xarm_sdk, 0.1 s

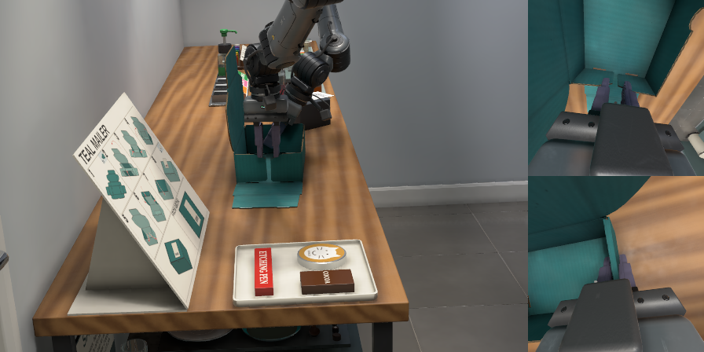R 116 -91 37, 52 6 -85, 11 -99 0, 15. L 79 126 77, 0 -1 -100, -99 -10 0, 25. Base. Camera -267 1851 607, 19 -93 -32, -98 -19 -5
right.set_servo_cartesian([116.0, -91.3, 37.3, -179.8, -31.9, 6.2])
right.set_gripper_position(131)
left.set_servo_cartesian([78.6, 125.9, 77.4, -179.9, -0.4, -84.2])
left.set_gripper_position(227)
base.move(0.0, 0.0, 0.0)

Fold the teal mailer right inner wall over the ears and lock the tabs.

right.set_servo_cartesian([117.7, -91.2, 36.4, -180.2, -32.3, 6.1])
right.set_gripper_position(90)
left.set_servo_cartesian([77.6, 127.8, 70.8, -180.0, -0.2, -84.2])
left.set_gripper_position(235)
base.move(0.0, 0.2, 0.0)
